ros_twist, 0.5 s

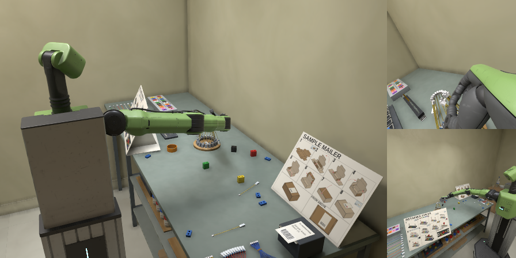R 430 -747 159, 76 35 -55, 47 -88 9, 0, tips 18 39 106, 19 51 108, 6 44 70, -10 40 63. Base. Camera -1169 2 913, 85 -34 -41, -38 -92 -1

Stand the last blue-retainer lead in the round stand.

twist: {linear: {x: 0.080, y: 0.082, z: 0.027}, angular: {x: 0.65, y: -0.49, z: -0.02}}
gripper: {position: 0.000}
thumb: {thumb_x: 0.000, thumb_y: 0.000, thumb_z: 0.000}
index: {index_x: 0.000, index_y: 0.000, index_z: 0.000}
middle: {middle_x: 0.000, middle_y: 0.000, middle_z: 0.000}
ring: {ring_x: 0.000, ring_y: 0.000, ring_z: 0.000}
cmd_vel: {linear: {x: 0.000, y: 0.000}, angular: {z: 0.000}}
